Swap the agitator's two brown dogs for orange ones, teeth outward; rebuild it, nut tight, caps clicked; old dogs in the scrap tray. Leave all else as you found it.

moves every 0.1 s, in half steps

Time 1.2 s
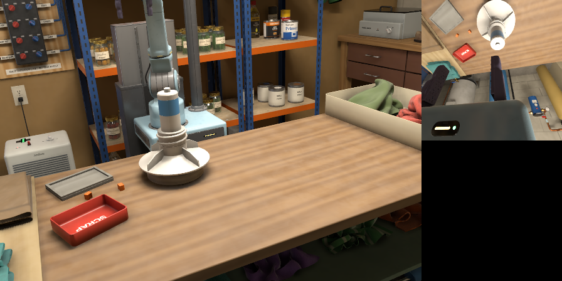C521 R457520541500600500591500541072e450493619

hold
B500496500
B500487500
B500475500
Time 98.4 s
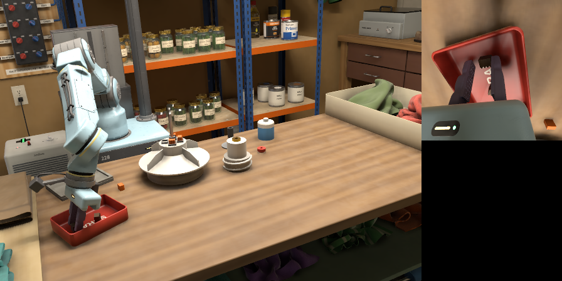C521 R413629450474594478435500576027e404544531

R497486503
R496468506
R497450503
R506442513
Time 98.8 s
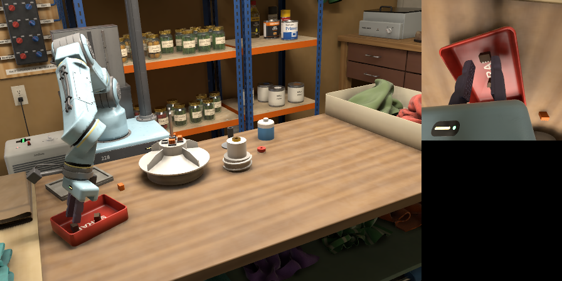C521 R412623450474594478435500576027e403540533

R513446534500502500500
R521456563
R529470592500504500500
R536482611500506500500
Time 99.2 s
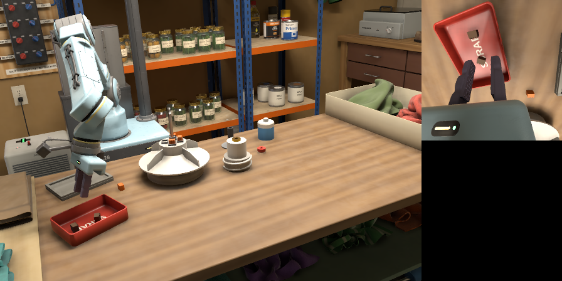C521 R417613463474594478436500577027e404526543

R538494612500508500500
R539506614
R539516614502506499500
R533528599502506499500
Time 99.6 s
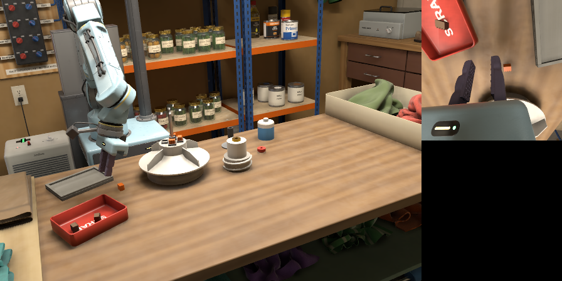C521 R425613489473594479439500580027e409514556

R524540575
R513542545501502502500
R506538519
R504526505
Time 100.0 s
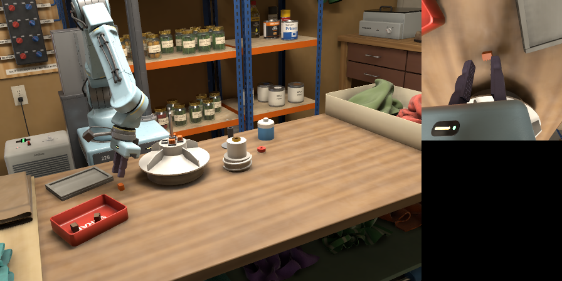C521 R429622500472594480441500581027e414513558

R500512500
hold
hold
hold
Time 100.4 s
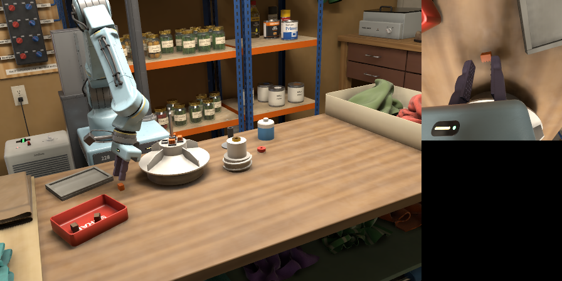C521 R429623500472594480441500581027e414514557

R501510502500504500500
R501522502
R503528501500502500500
R504528498
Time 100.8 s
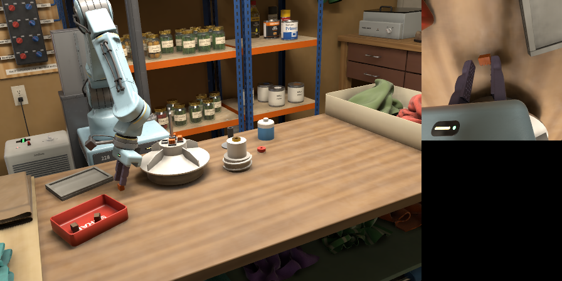C521 R429628500472594480443500582027e415516555

R503522497
R504512494
hold
hold
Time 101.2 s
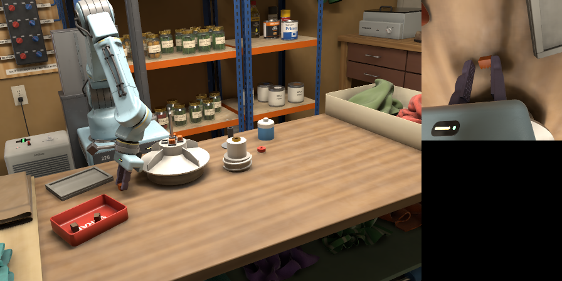C521 R430630499472594481443500582027e417518554

hold
R500500500500502500481
hold
hold
hold
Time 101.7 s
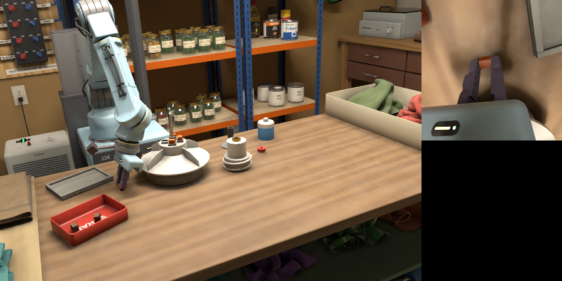C521 R430630499471594481443500582017e417518553

hold
hold
R500498500
R500486500
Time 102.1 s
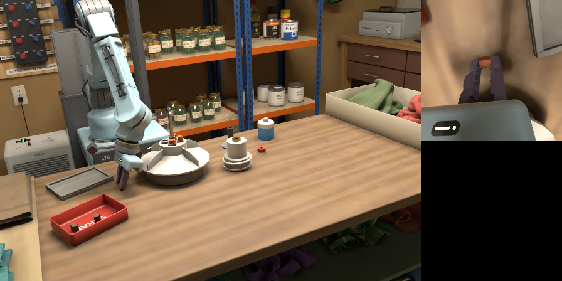C521 R430630499471594481443500582017e417518554

R500472500
R501456502499510498500
R502446504499526498500
R506442508502556499500
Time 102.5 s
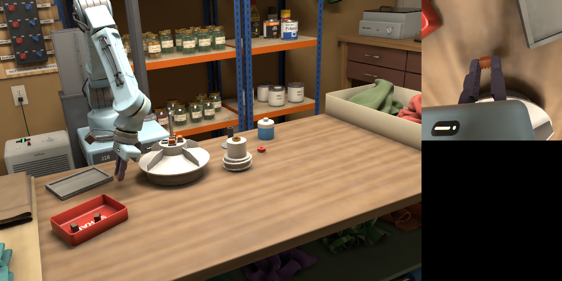C521 R430621500471594483451501587017e415514558

R509444511502584499500
R515450515500600500500
R519452518501606502500
R526452519502610499500
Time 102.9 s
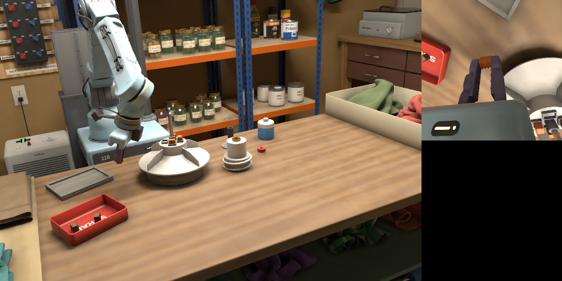C521 R433609503467594507522501598017e418514559

R529454520502608499500
R529456520502608499500
R533460520502608499500
R537460521502612499500
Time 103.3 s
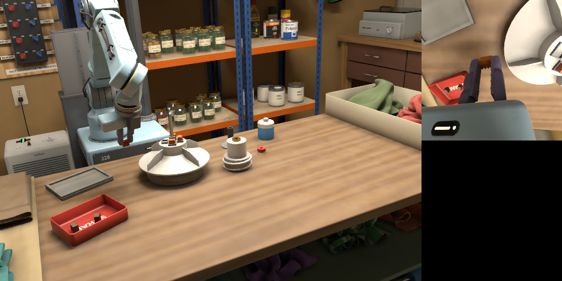C521 R440599507483594529587500549017e420514560

R538462518502608499500
R540462517502610499500
R543464518500608500500
R543470518500604500500
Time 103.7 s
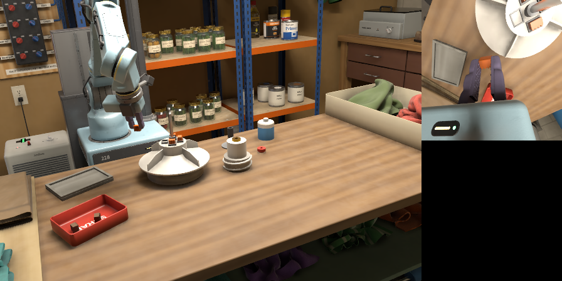C521 R449591512511594532595500468017e420509566

R540474517501600497500
R542482516501600497500
R541492515500594500500
R539506514500588500500
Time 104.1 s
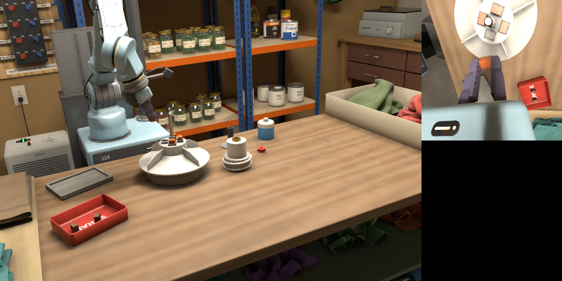C521 R458587515530594516548500412017e421503578

R532526512502576499500
R521546508502556499500
R510556502500528500500
R502552499500510500500
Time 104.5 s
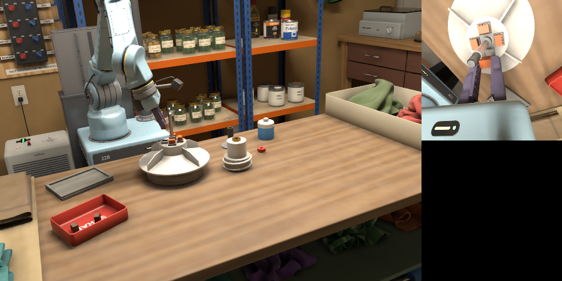C521 R463596517534594502507500400017e425503582

R497540499
R498524501
R501510502
hold
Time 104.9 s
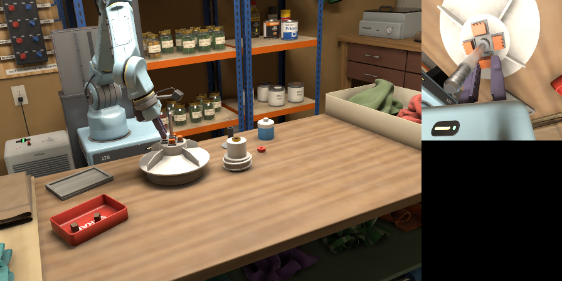C521 R463602517534594502506500400017e427504579

hold
hold
R500500500
R501504502
R501506502
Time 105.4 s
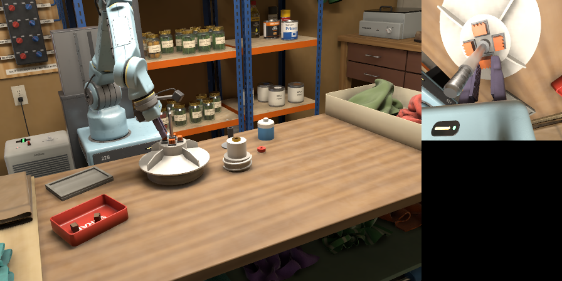C521 R463603517534594502506500400017e427504579

R503506501
R500506500
R497508499
R496510500
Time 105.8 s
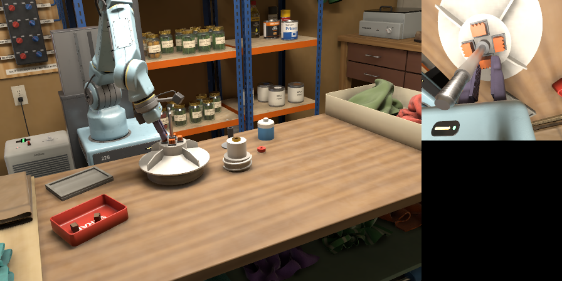C521 R463604517534594502506500400017e427505578

R498510501
R500508500
R500506500
R500506500
hold
R500500500
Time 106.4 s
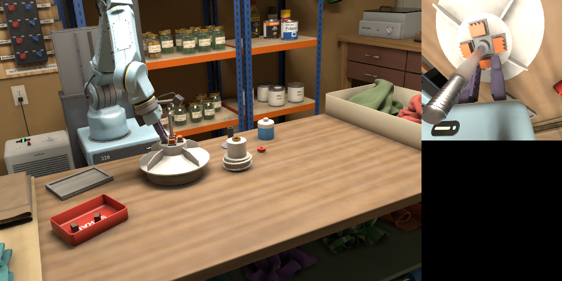C521 R463605517534594503506500400017e427505577

hold
hold
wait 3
R500500500500500500520
hold
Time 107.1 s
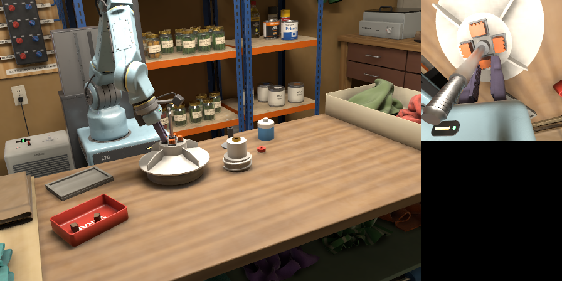C521 R463605517534594502506500400019e427505578

hold
hold
hold
hold
R499494498
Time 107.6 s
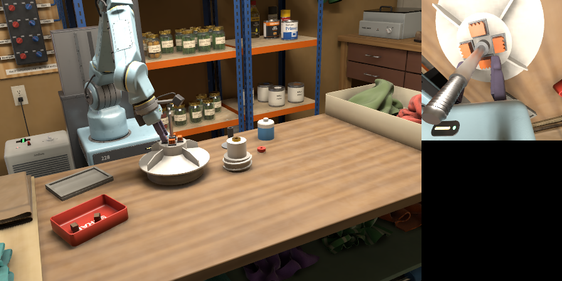C521 R463605517534594502506500400037e427505578

R500484496
R499464494
R498440496
R495416504499492498500
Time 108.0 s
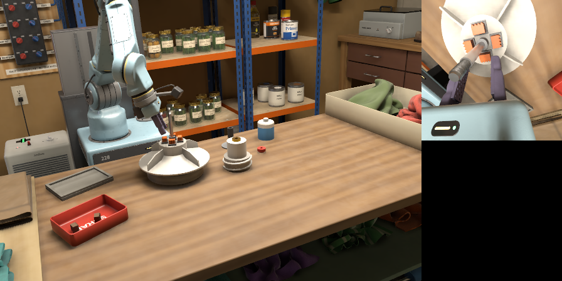C521 R463597516534594502506500400037e425503581

R494404511500482496500
R505408526500474496500
R530432548501470493500
R560456568503464492500
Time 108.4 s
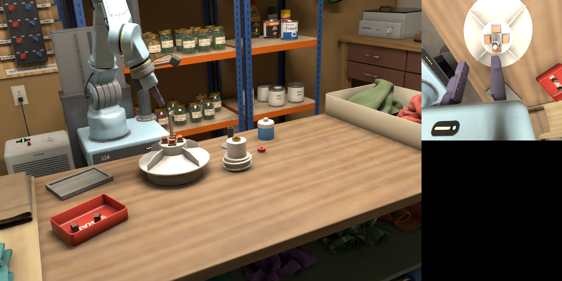C521 R465578522537592509524500403037e419498588

R580478578503458492500
R593498582503454492500
R597512582505454491500
R597522578507454490500
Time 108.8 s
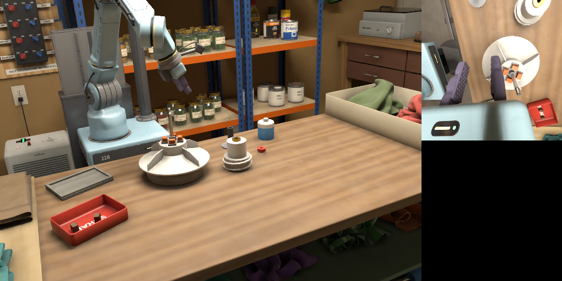C521 R484577540537590524554500416037e423498591

R595532576507454490500
R594542575508456492500
R590552570508456492500
R582564562508456492500
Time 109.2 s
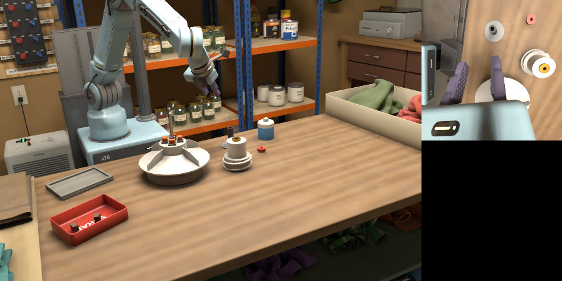C521 R504586556531586541580500439037e435505586

R570580555508456494500
R553592540507462497500
R529592522505476498500
R510576509504488498500
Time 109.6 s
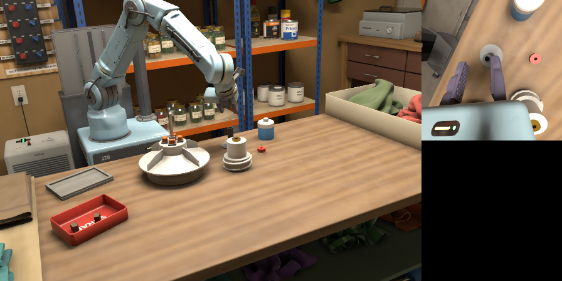C521 R516605566521582553593500463037e449517578

R503556501
R500530500
R500512500
hold
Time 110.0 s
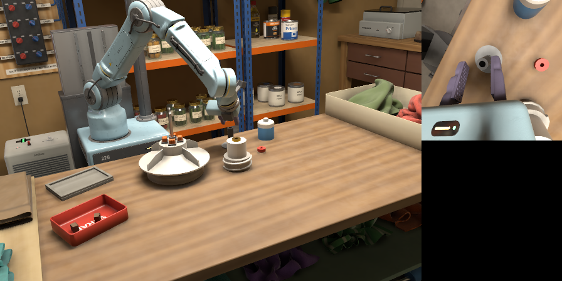C521 R516613566520582554594500465037e452521575

hold
hold
R498512501
R497530499
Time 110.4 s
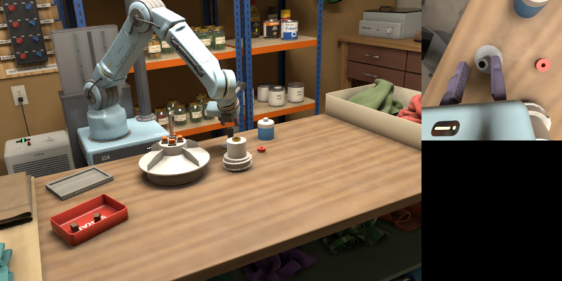C521 R516615566520582554594500465037e452521575

R499554498
R499566498
R496558502
R493540503
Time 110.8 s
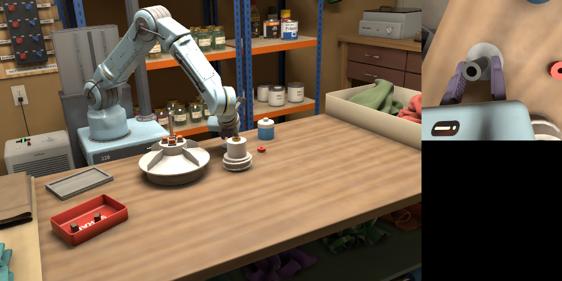C521 R516627566520582554594500465037e456527571

R493524503
R494516501
R496506502
hold
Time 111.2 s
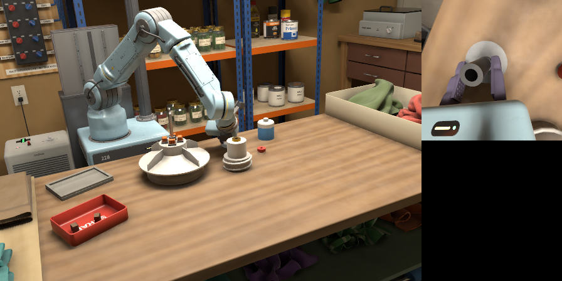C521 R514630566520582554594500465037e456529570

hold
hold
R500500500500498500473
hold
hold
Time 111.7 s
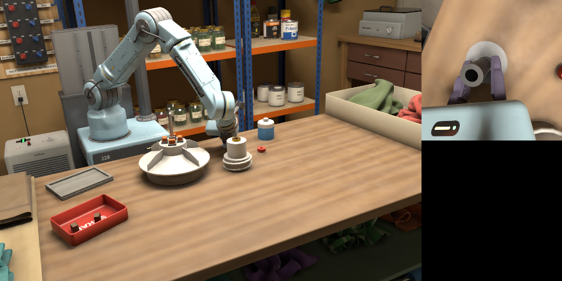C521 R514630566520582554594500466022e456529570

hold
hold
hold
R500496500
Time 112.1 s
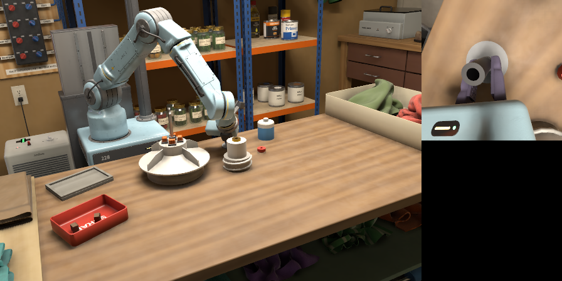C521 R514630566520582554594500466019e456529570

R500490500
R499478498
R497464499
R493452494500496500500
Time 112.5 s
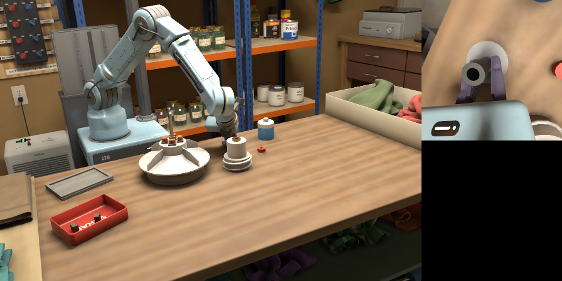C521 R514625566520582554594500466019e455526572

R485440487500490500500
R477434477500484500500
R470430472500480500500
R464436468500476500500
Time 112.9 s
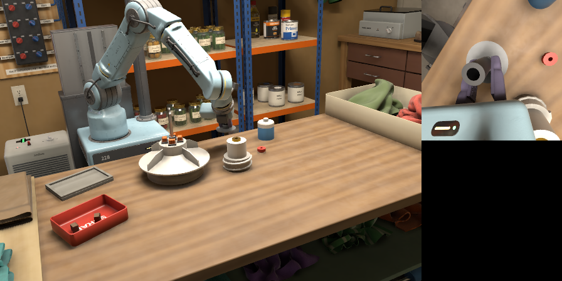C521 R510611562514582555597500476019e449520573

R462436462500474500500
R459440461500476500500
R459442461500476500500
R457444458500474500500
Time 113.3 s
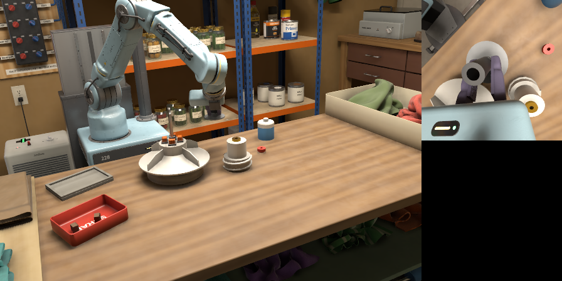C521 R501597553503582557600500495019e442517570

R457448458501474502500
R455448456501476502500
R454448455500476500500
R453448453500474500500
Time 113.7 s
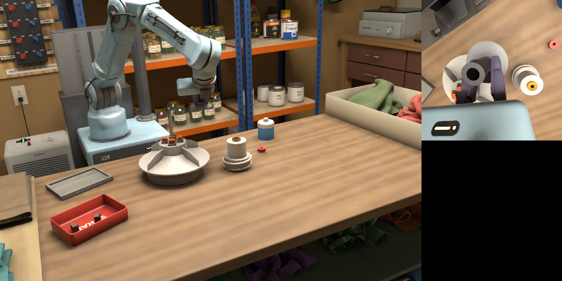C521 R491585543492582557599500514019e437517567

R453452453500476500500
R452456451500476500500
R449456448500474500500
R451460452500476500500
